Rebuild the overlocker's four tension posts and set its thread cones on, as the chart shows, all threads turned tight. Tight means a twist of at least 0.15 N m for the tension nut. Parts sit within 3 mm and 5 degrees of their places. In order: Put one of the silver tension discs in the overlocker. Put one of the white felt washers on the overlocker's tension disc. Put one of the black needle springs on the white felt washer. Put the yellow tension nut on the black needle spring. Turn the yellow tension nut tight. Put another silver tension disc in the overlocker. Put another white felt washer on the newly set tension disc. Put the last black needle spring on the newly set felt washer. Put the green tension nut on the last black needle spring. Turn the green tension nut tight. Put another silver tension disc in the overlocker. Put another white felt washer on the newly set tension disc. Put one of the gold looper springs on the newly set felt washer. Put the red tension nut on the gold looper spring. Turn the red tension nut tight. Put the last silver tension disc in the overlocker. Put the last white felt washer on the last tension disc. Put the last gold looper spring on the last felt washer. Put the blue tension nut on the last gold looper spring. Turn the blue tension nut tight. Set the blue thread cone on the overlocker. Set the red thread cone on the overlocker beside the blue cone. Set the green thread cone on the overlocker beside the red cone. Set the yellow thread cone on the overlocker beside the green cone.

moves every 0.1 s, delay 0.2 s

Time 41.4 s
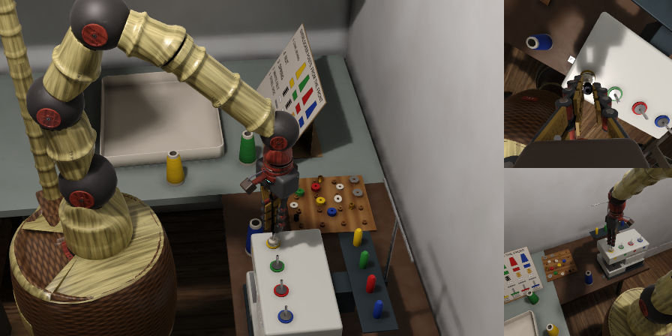C542 R517800535500600500564500424014e433669540

R498509500e507503500
R499510499e508503500
R499511499e510503499
R499510500e509503500
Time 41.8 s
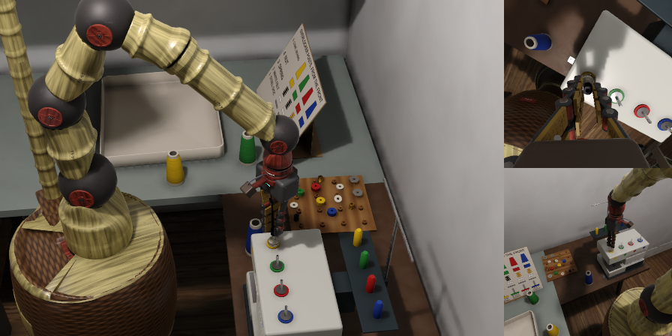C542 R517803535500600500564500424014e435669539

R499507500e507502500
Re504502500
hold
R499499500
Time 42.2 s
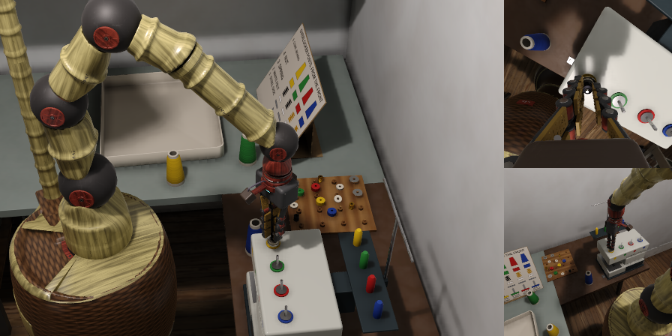C542 R517808535500600500565500424013e438670539

hold
hold
R499499500500501500508
hold
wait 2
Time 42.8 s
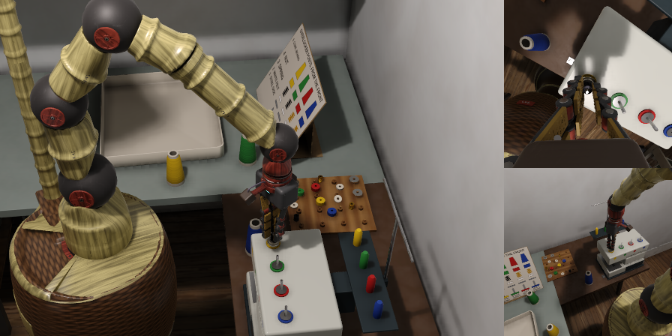C542 R517808535500600500564500423013e438671539

hold
hold
hold
hold
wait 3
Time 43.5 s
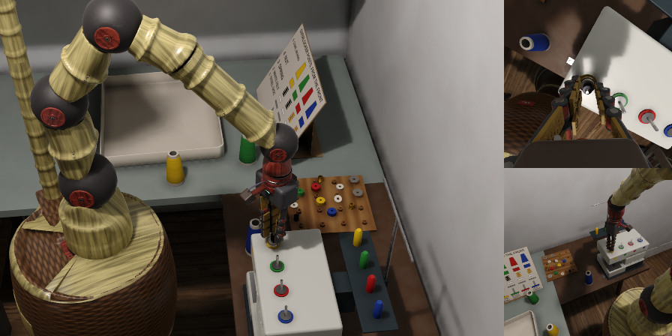C542 R517808535500600500564500423021e438671539

hold
R498486500
R499474502500501500510
R505469512500506499500
R510476525500513500500
R516492537500521501500
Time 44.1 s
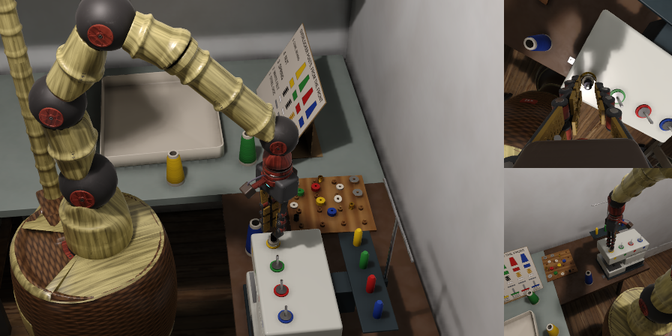C542 R517802536500600500563500422021e435669539

R520508544500526501500
R521520547500528500500
R520523547500528499500
R518526544501529499500
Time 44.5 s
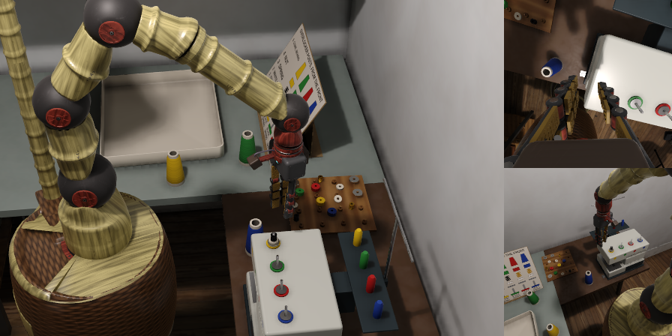C542 R524801551499600499537500407031e438670543

R517529542501529499500
R517532540501529500500
R517534540501528500500
R517534540501528499500
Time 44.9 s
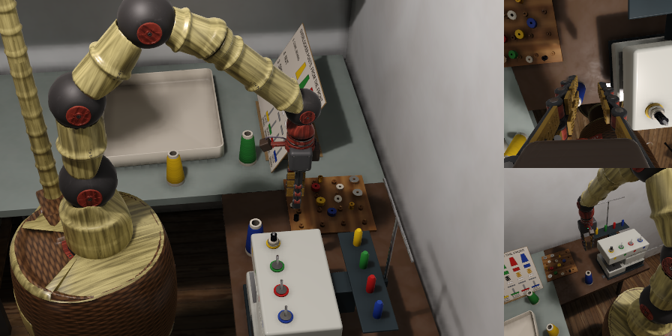C542 R532812569500600499498499400031e451675550

R517534540500528499500
R517533540500529499500
R517534540501529499500
R518534540501528499500
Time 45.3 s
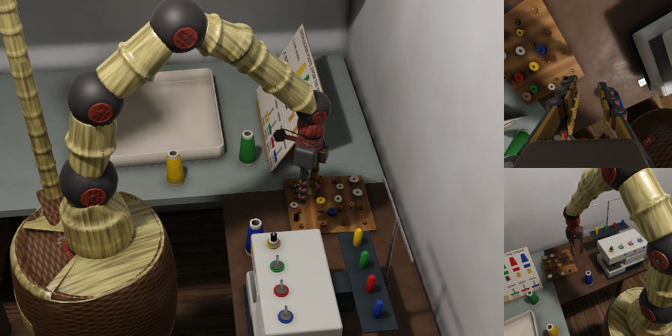C542 R538824584499600499464499407031e465684559

R517534539501528499500
R518534540501528499500
R517534539501528499500
R517535537501527499500
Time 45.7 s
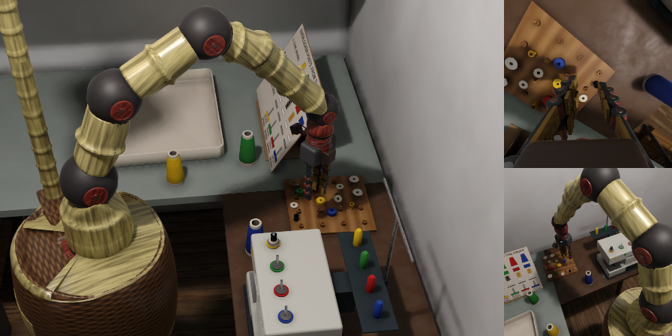C542 R546840603499600499427499431031e477696570

R515535533500524499500
R510532521501516499500
R504526509501508499500
R500514500
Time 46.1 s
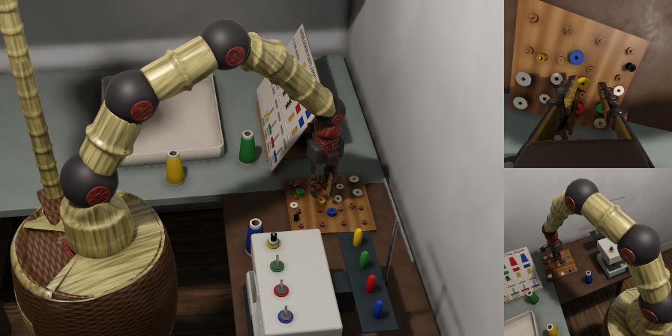C542 R553854618499600499408499460031e486710581

R499504498
hold
hold
hold
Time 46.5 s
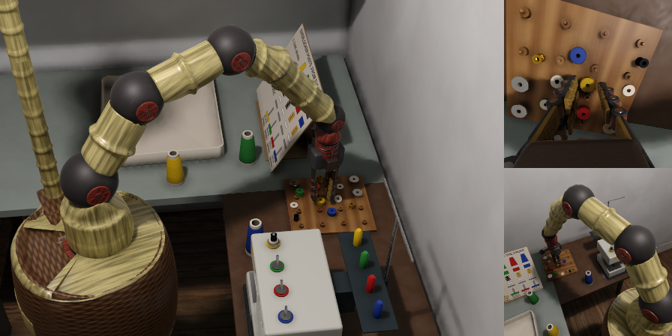C542 R554860619500600500407500464031e489715583

hold
hold
R501498498
hold
hold
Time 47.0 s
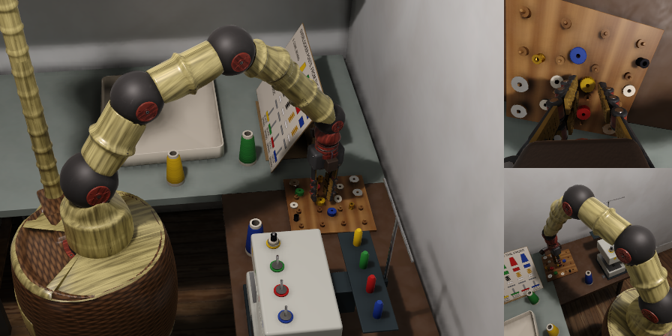C542 R554860619500600500407500464031e489715583

hold
R499505498
R499511498
R499511498
R500504499
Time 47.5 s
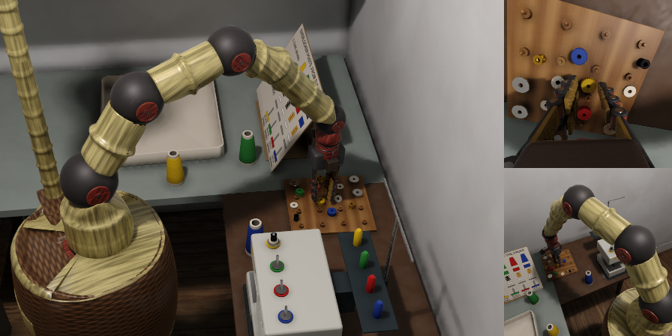C542 R554860619500600500407500464031e489716583

R499500499
R498499498500500500490
hold
R500498499
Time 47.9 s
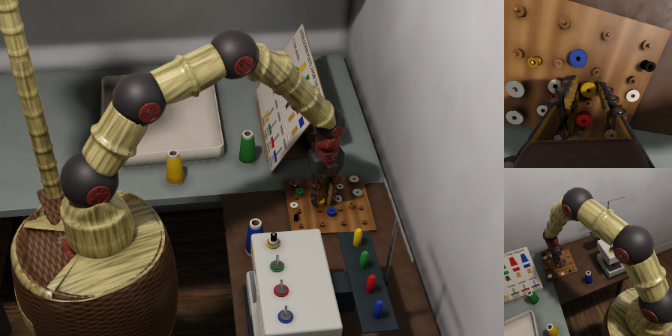C542 R554864619500600500407500464031e490718584

hold
hold
hold
hold
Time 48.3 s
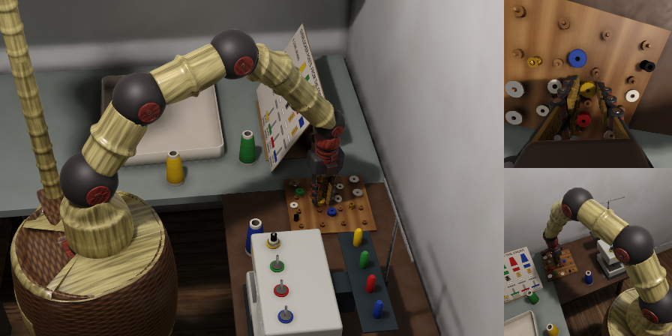C542 R554864618500600500407500464025e490718584

hold
R499486499
R499472498500498500500
R498457493501491499500
R494455486500482500500
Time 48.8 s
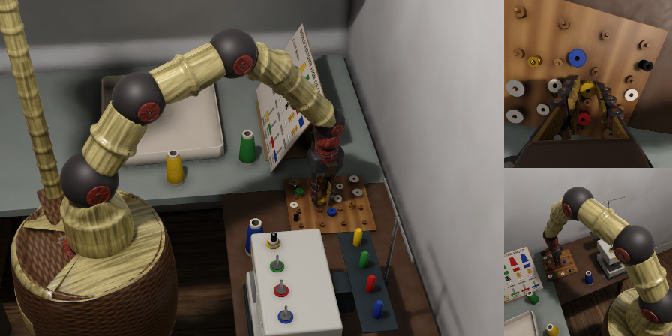C542 R554861619500600500407500464025e490717584

R490461479500472500500
R488470474500464501500
R487476471500459501500
R488476471500458501500
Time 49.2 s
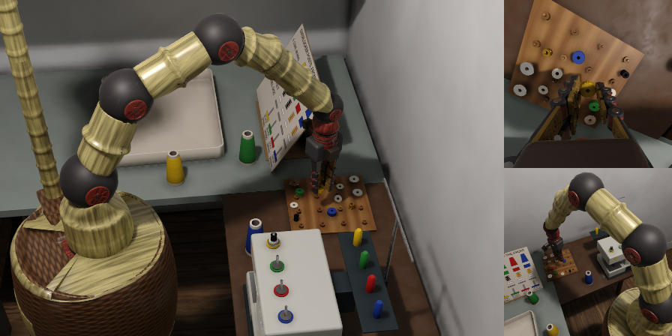C542 R551845613501600500421501438025e483705578

R487477471500459500500
R487476471500459500500
R486476471499458500500
R487476472499458501500
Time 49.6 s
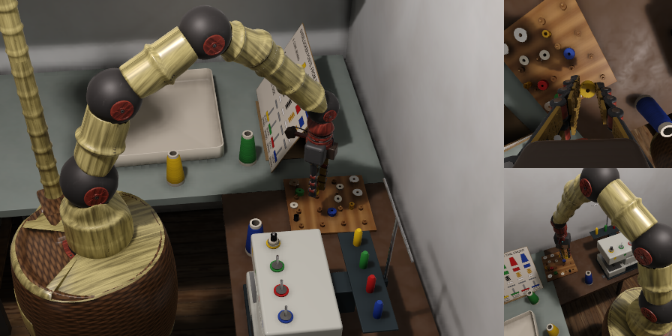C542 R546836601501600501468501405025e477696570

R487477472500458501500
R487476471500459501500
R486476471500459500500
R487476471500458500500
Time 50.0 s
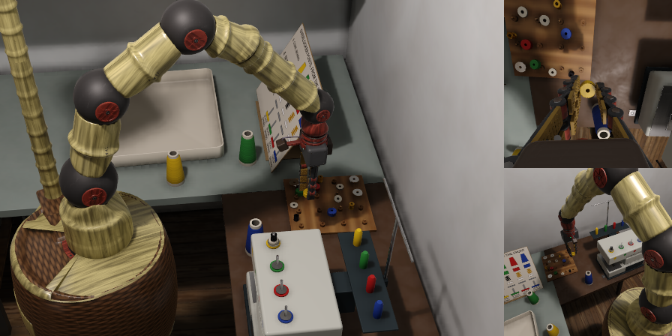C542 R541827590500600501526501403025e469688563

R487476472500458500500
R487476472500458500500
R487476472500458500500
R487477472500458500500
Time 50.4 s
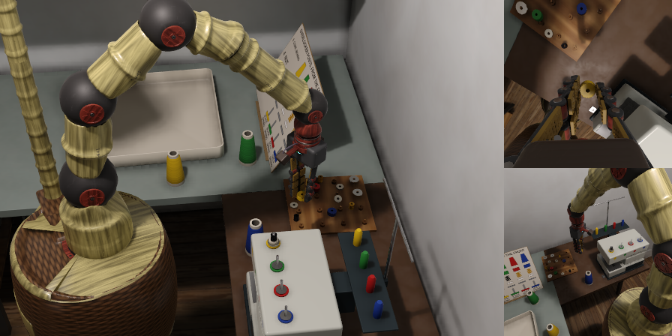C542 R536818578500600501575500434025e460681556

R487477472499459500500
R486477472499459500500
R486477471500458500500
R486478470500458500500
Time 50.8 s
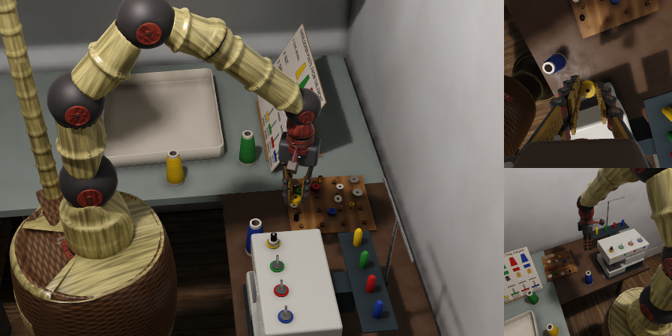C542 R530809567500600500599500486025e451675550

R486481469500458500500
R485484469500458500500
R485486468500459500500
R484488467499459500500
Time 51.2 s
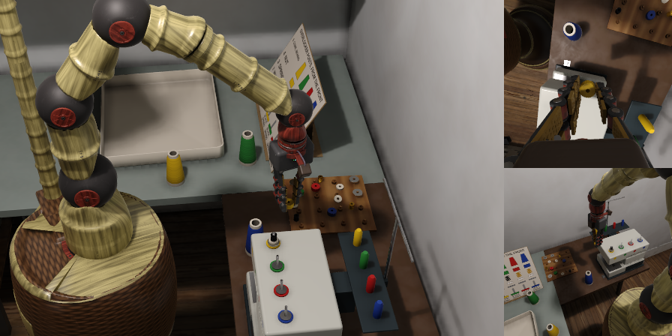C542 R525801555500600501590499543025e441671545

R484491467499458500500
R484496468500460500500
R488503474500469500500
R491510483499479500500
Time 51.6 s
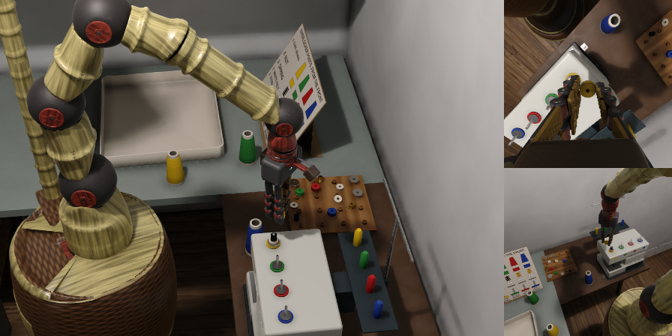C542 R519797541500600501551499586025e433669541

R496508492499489500500
R498503498
hold
hold
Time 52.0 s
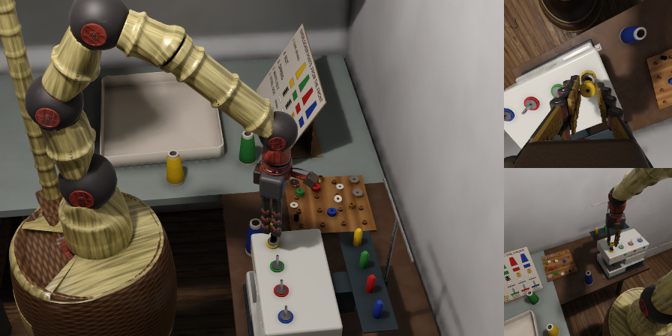C542 R516800535500600500528500596025e432669540

hold
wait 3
R498499501
hold
hold
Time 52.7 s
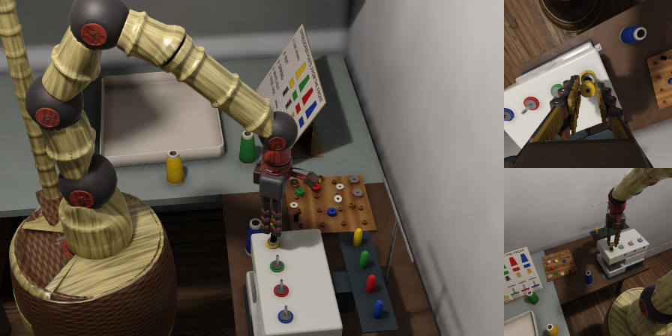C542 R516800535500600500528500596025e432669540

hold
R499499499
R499501499
R499504499
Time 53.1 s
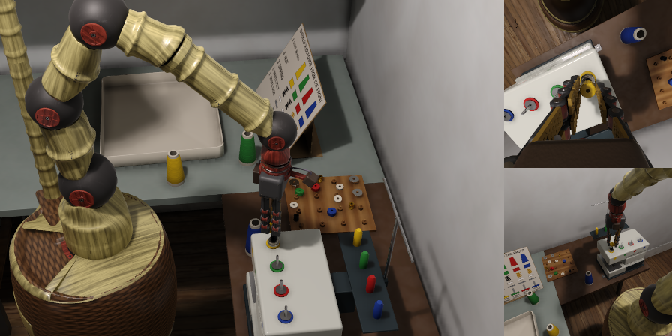C542 R516800536500600500528500596025e432669540

R499506500
R499505500
R499503500
hold
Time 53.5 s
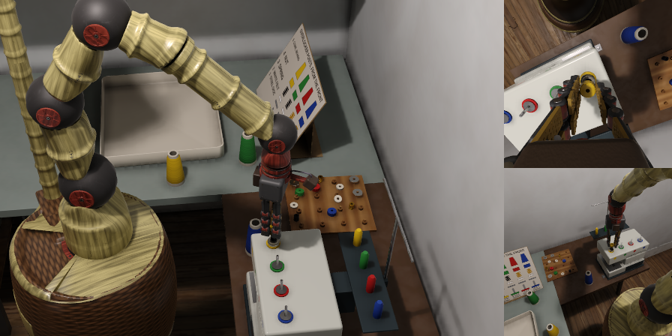C542 R516803535500600500528500596025e433669539

hold
R499500500500523500500
R499500500500546500500
R500500500499559500500
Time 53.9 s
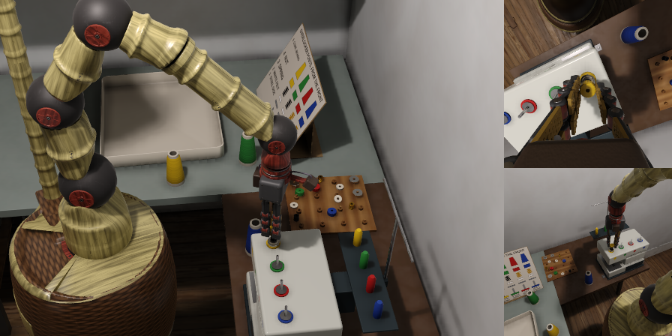C542 R516803536500600500529500596025e434669539

R500500500499560501500
R500500500500560501500
R500500500500560500500
R500500500500560500500
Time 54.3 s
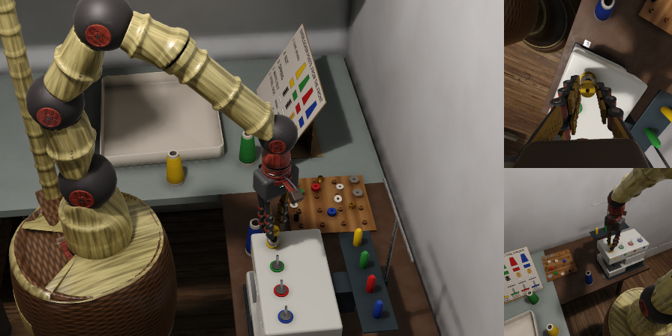C542 R516803536500600500589500546025e434670540

R500500500499560500500
R500500499500561500500
R500500499500561500500
R500500499500561500500
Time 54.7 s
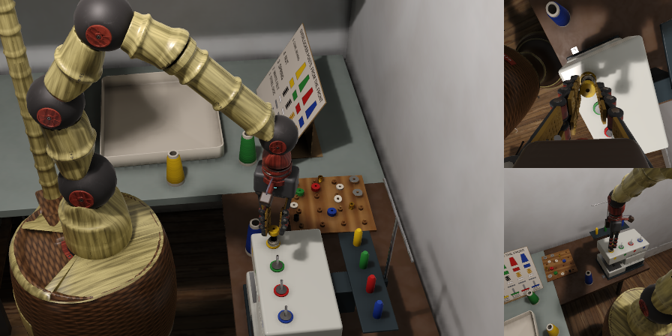C542 R517803536500600500594500465024e435670540

R500500499499560500500
R500500499500560500500
R500500499500560500500
R500500499500560500500
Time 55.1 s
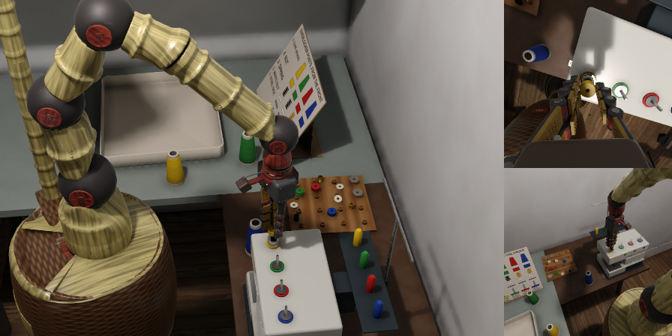C542 R517803535500600500537500407024e435670539

R499500499499560500500
R499500498499561500500
R499500498499561500500
R499500499500560500500
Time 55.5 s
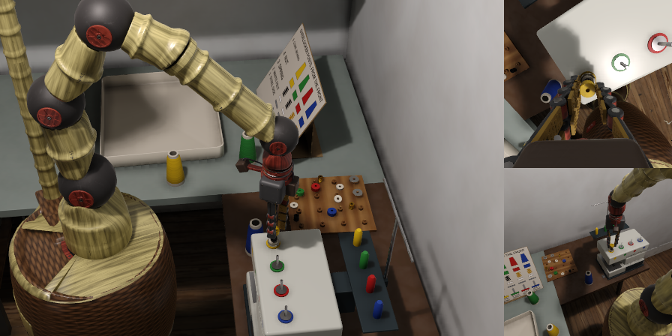C542 R517803535500600500456500410025e435670539

R499500499499560500500
R499500499499560500500
R498500499499560500500
R498500499499560500500
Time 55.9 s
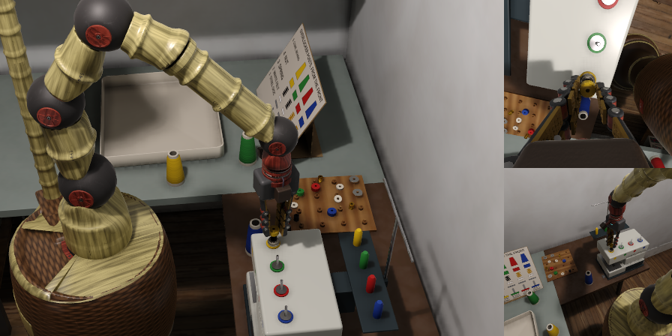C542 R516803535500600500404500472024e435670539

R498500499499561500500
R498500499500561500500
R498500500500560500500
R498500500500560501500
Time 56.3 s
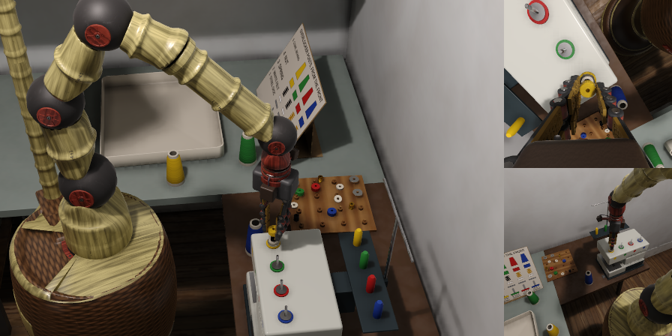C542 R516803535500600500415500553024e434669539

R499500500499556501500
R499500500499537501500
R499500499500516500500
hold
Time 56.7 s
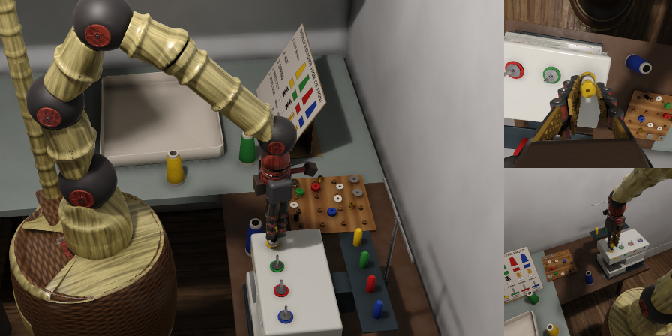C542 R516803535500600500477500597025e434669539

hold
R498500499500500500510
R498500499500500500508
hold
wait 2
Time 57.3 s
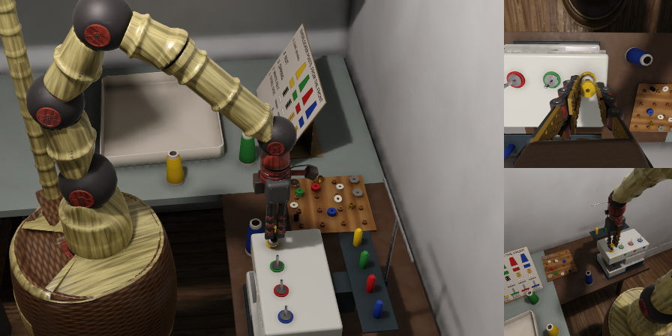C542 R516803535501600500484500599024e434669539

hold
R500498500500496500500
R500498500500477500500
R499498500500455500500
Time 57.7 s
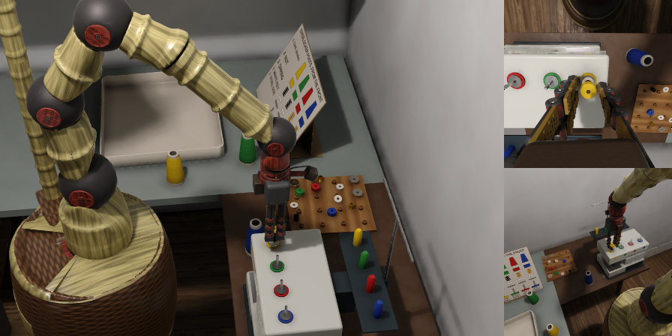C542 R516804535500600500484500599033e434669539

R498499500500443500500
R499498500500441499500
R499498499501441499500
R499498499501441500500
